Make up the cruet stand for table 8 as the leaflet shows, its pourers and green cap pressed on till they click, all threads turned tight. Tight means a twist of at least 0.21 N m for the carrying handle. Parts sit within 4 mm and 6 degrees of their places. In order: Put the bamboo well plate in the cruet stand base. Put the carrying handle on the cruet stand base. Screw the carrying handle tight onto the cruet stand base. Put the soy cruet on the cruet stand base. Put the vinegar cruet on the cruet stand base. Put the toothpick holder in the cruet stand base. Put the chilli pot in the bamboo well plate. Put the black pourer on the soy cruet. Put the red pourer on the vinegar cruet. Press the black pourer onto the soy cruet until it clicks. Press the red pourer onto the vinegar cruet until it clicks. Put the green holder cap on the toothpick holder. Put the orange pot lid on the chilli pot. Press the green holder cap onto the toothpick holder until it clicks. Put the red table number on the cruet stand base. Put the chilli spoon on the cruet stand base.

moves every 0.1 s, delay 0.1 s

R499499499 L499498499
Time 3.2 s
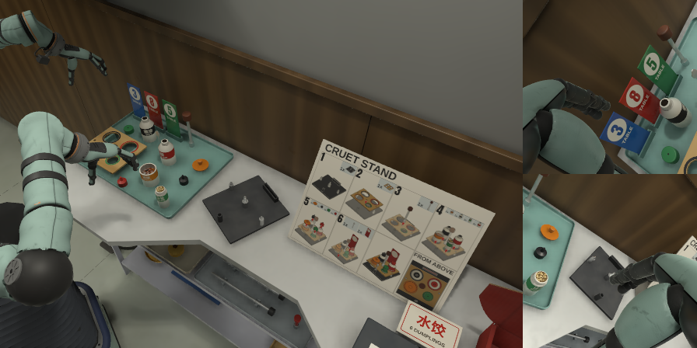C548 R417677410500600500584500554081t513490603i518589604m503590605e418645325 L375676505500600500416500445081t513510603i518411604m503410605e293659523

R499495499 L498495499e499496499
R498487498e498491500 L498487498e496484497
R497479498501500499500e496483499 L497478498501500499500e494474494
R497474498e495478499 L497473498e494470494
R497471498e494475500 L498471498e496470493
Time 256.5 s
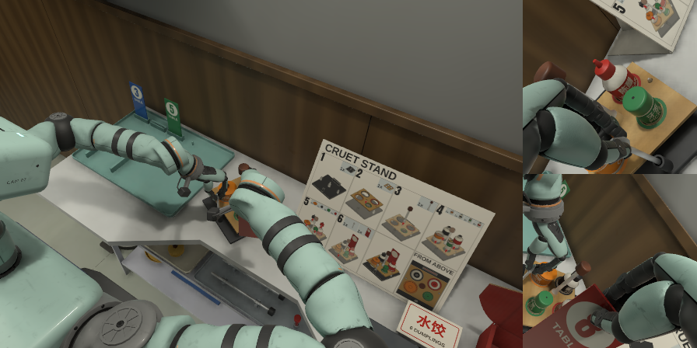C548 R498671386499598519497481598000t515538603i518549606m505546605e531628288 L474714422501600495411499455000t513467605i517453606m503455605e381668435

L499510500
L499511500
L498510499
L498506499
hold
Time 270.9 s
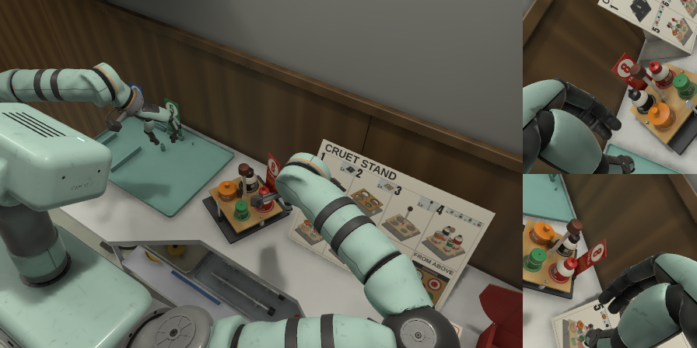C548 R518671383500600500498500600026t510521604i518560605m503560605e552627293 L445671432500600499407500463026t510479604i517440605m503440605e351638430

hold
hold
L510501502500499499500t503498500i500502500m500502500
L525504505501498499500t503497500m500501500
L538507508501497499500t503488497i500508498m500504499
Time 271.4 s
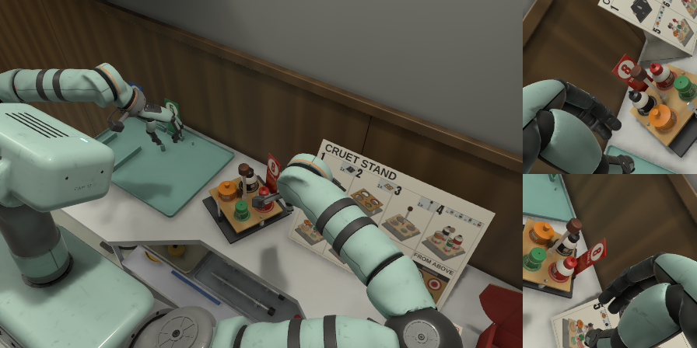C548 R518670383500600500498500600026t510521604i518560605m503560605e552627293 L447672432501600499407501462025t510478604i517441605m503441605e353639431

L546509510501497498500t501499500i500502500m500501500
L549509510502497497500t501492498i500506499m500503499
L548508510502496497500t500505502i500499501m500501501
L548508510502496497500t500505501
L549509510502496497500
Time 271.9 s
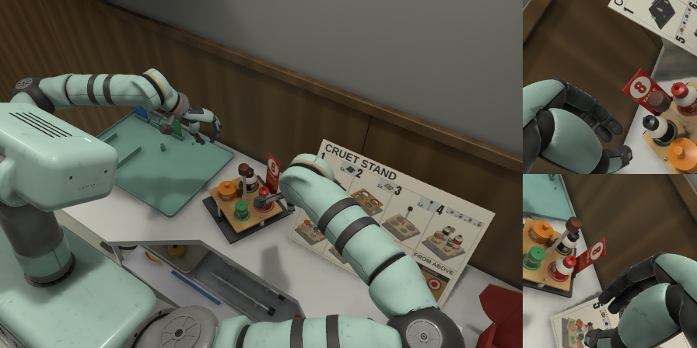C548 R519671383500600500498500600026t510521604i518560605m503560605e552627293 L472677438503600501410503457013t513471603i517447605m503444605e376645438

L550509510502496497500
L550510511502497497500
L549509511502497497500
L547510510502496497500
L537518508502497497500
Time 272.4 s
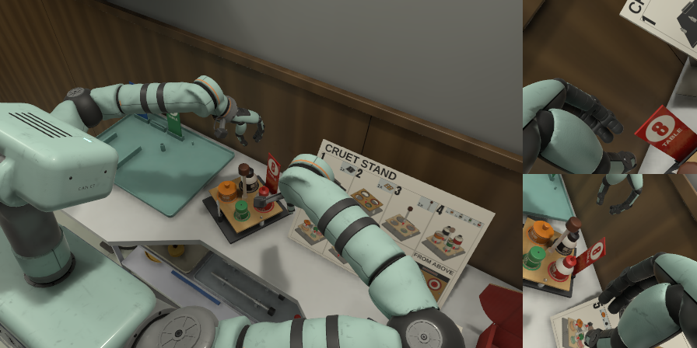C548 R519671383500600500498500600026t510521604i518560605m503560605e552626293 L502683445507600504413508451020t513477604i517445606m503444606e407652434

L525526506502498497500
L512527503
L502522501
L499512500
hold
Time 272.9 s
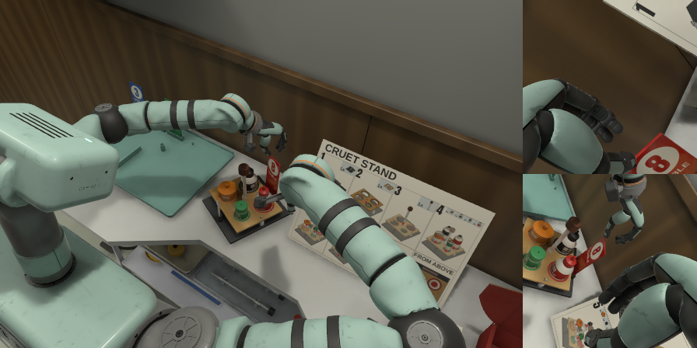C548 R519671383500600500498500600026t510521604i518560605m503560605e552626293 L512695447509599506415511449020t513477604i517445606m503444606e414658430

hold
hold
hold
hold
L497498500
L496498501
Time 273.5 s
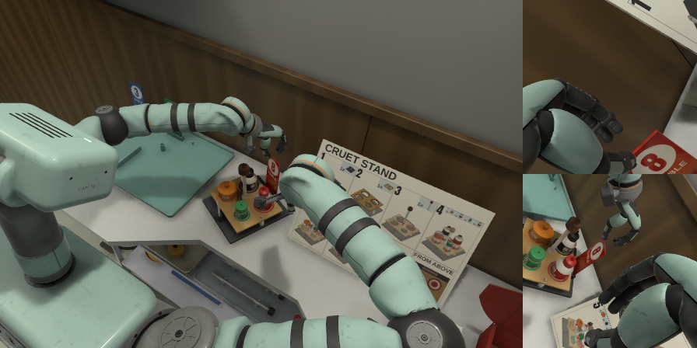C548 R519671383500600500498500600026t510521604i518560605m503560605e552627293 L512697447510599506415511449020t513477604i517445606m503444606e414659430

hold
hold
hold
L500505498500499500500
L502512497
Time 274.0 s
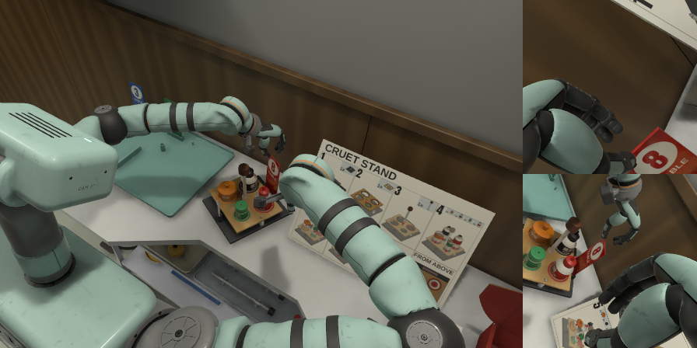C548 R519671383500600500498500600026t510521604i518560605m503560605e552627293 L512697448510599506415511449020t513477604i517445606m503444606e413659431

L501516497
L499518498
L499516499
L499511499
L498505499
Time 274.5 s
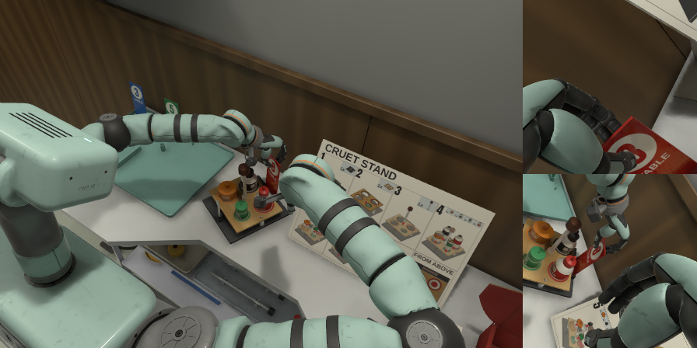C548 R519671383500600500498500600026t510521604i518560605m503560605e552627293 L513706447509599506415511448020t513477604i517445606m503444606e414664429

hold
hold
Lt501494500i500504500m500505500
Lt501491499i501504500m500506499
Lt501491499i501505500m500506499
Lt501490498i500506499m500507498
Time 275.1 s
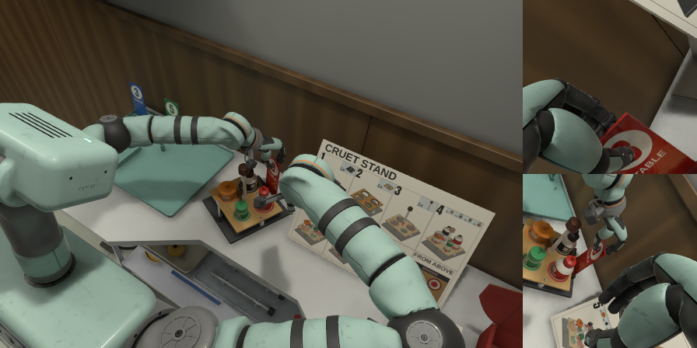C548 R519671383500600500498500600026t510521604i518560605m503560605e552627293 L513707447509599506415511448010t514471604i518448606m503449605e414665429

Lt501491498i500506498m500506498
Lt501492498i499507498m500506498
Lt501491497i499506498m500507497
Lt500490497
Lt500489497i500506498m501508496
Li500507498
L499499500t500489496i500507497
Li499508497
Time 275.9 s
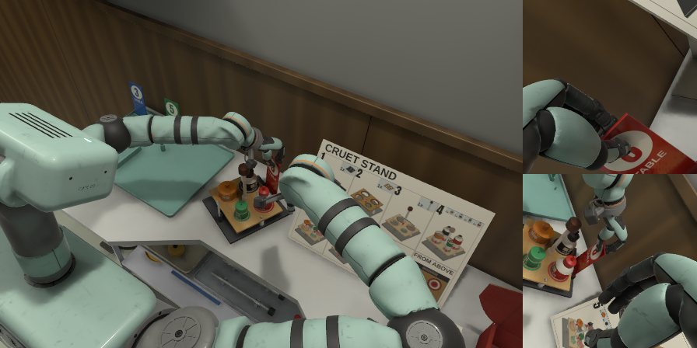C548 R519671383500600500498500600026t510521604i518560605m503560605e552627293 L513707447509599506415511448000t514465604i518454605m504454604e414665429

hold
L497499499500500499500
L496499498501500498500
L496499498501500498500
L497499498
L497499498500500498500
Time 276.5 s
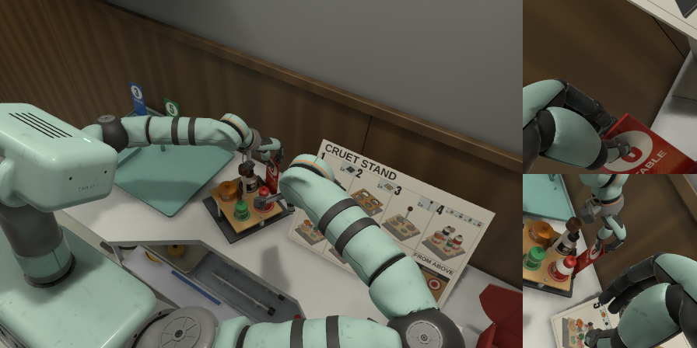C548 R519671383500600500498500600026t510521604i518560605m503560605e552627293 L512707446511599507415513448000t514465604i518454605m504454604e413666430

L497499498501500498500
L497499498501501498500
L497499498
L497499499500500499500
hold
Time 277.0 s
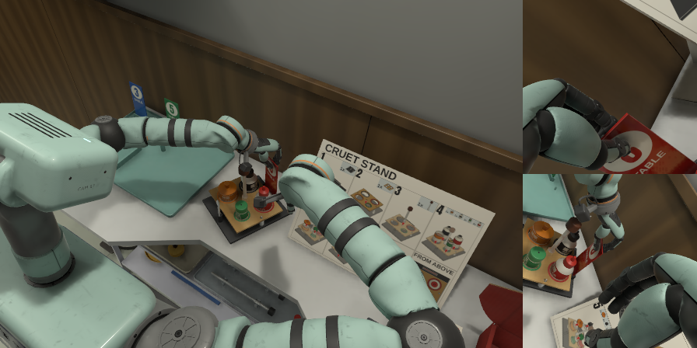C548 R519671383500600500498500600026t510521604i518560605m503560605e552627293 L511707446515599508416516449000t514465604i518454605m504454604e410667430

L499499499
hold
Lt498505500i500496500m500496500
Lt499505500i499496500
Lt500505500m501496500
Lt500507500i499496500m501496500
Lt498508500i500496500m500496499
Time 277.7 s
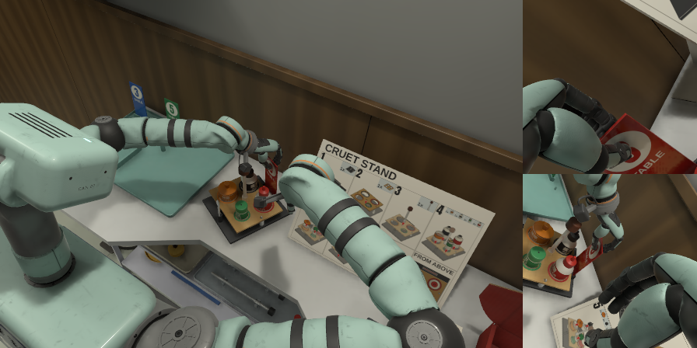C548 R519671383500600500498500600026t510521604i518560605m503560605e552627293 L511707446515599507416516449006t513469604i517451605m504451604e410667430

Lt498508500i501496500m499495500
Lt498505500i501495500m499494501
Li501495500m499493502
Li500494500
Li500496501
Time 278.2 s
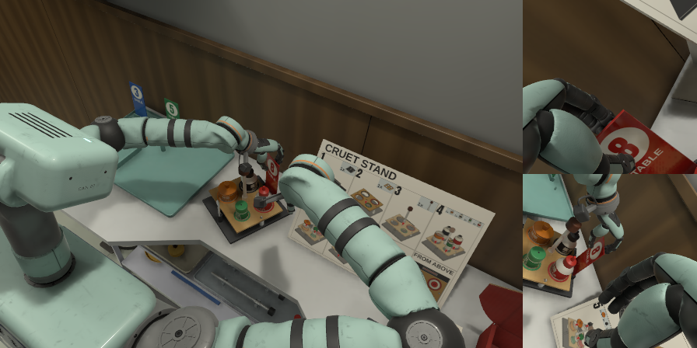C548 R519671383500600500498500600026t510521604i518560605m503560605e552627293 L511707446515599507416516449022t511478604i518444605m504443605e410667430

hold
hold
hold
L499487499
L498475499
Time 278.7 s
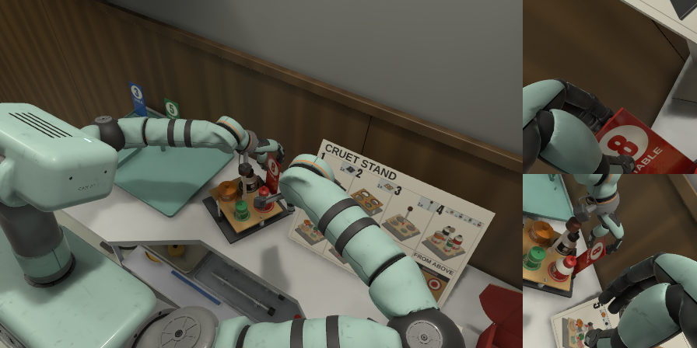C548 R519671383500600500498500600026t510521604i518560605m503560605e552627293 L511707446515599507416516449026t511479604i518440606m503440605e410666431

L497465499
L493460499e498476505
L482461497500501501500
L470467494499502502500
L460476492499503503500
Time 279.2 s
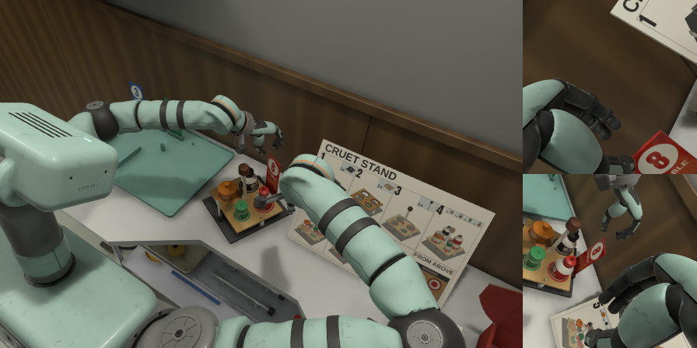C548 R519671383500600500498500600026t510521604i518560605m503560605e552626293 L508690445514599508415516450026t511479604i517440606m503440605e407657433

L453483491498504504500
L450487490498504504500
L450487490498504504500
L450487490498503504500
L451488490498503504500
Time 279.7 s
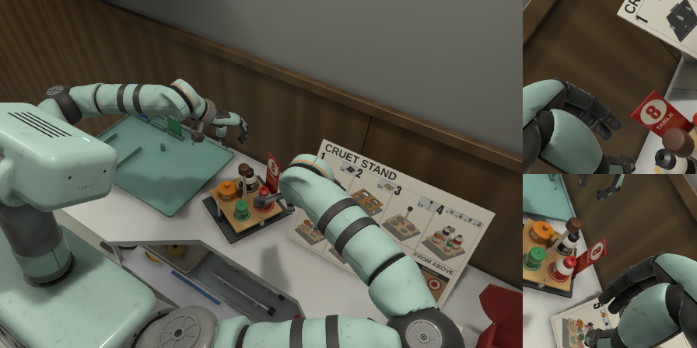C548 R518671383500600500498500600026t510521604i518560605m503560605e552626293 L483680440509599505411510455026t510479604i517440606m503440605e385650438

L451487490498504504500
L451487490498504504500
L452488490498503504500
L455489490498503504500
L464491492498503503500
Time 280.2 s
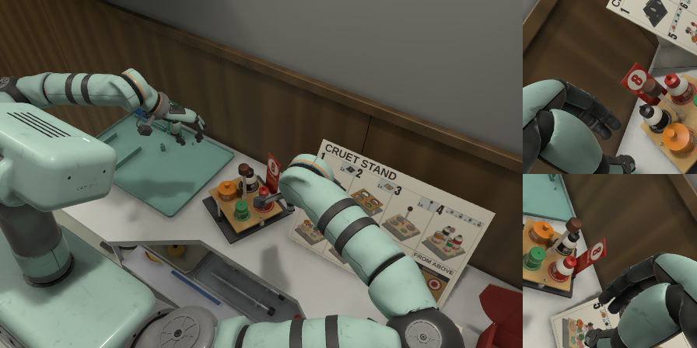C548 R518671383500600500498500600026t510521604i518560605m503560605e552626293 L457674434504600502408504460026t510479604i517440606m503440605e361642434

L475493495498502502500
L488496497
L497498499
L499499500500500501500
hold
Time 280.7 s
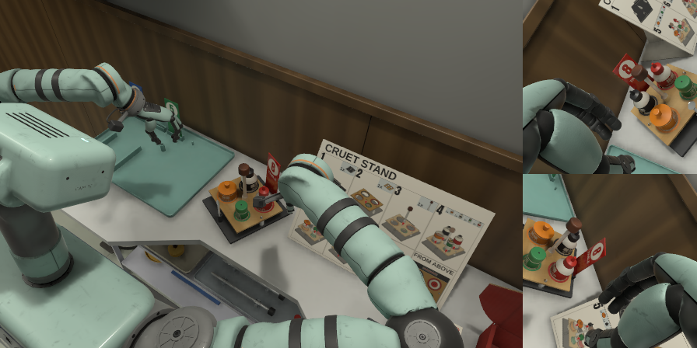C548 R518671383500600500498500600026t510521604i518560605m503560605e552627293 L445671432501600500407501463026t510479604i517440606m503440605e350638430

L501499499t502498501i500504500m500503500
L511501501500499499500t502496500i500504499m500501500
L523503504t503487497i500510498m500505499
L536506507501498499500t501498500i500502500m500501500
L545509509502496498500t501493498i500505499m500503499
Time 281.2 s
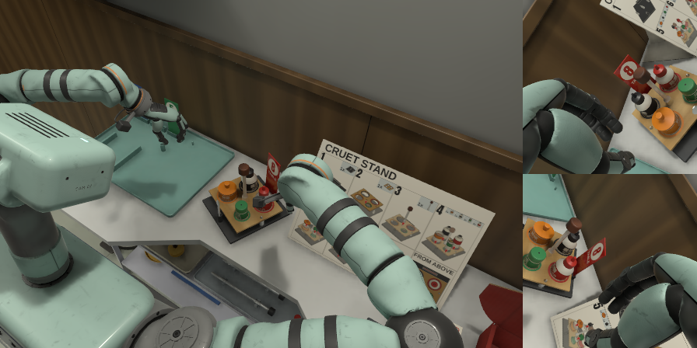C548 R518671383500600500498500600026t510521604i518560605m503560605e552626293 L450672433501600500407501462017t512474604i517446605m503442605e356639432

L550509510502496497500t500506501i500497500m500501500
L550509510502496497500i500497500
L549509509502496497500i500496501
L549509509502496497500
L550509510502497497500
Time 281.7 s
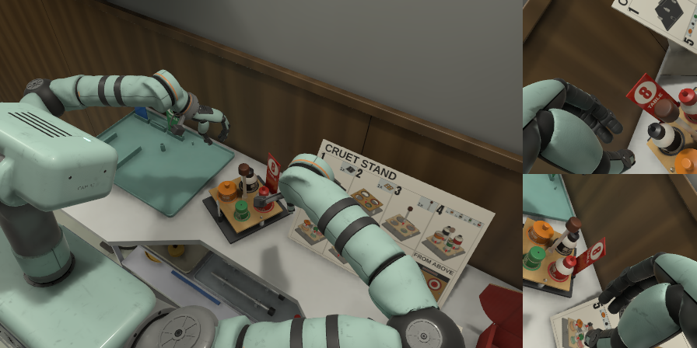C548 R519671383500600500498500600026t510521604i518560605m503560605e552626293 L477678440504600502410504456018t513476604i518445605m503445605e381646438

L550510510502497497500
L550510510502496496500
L547511510502496496500
L537518508501497497500
L526525505501498498500
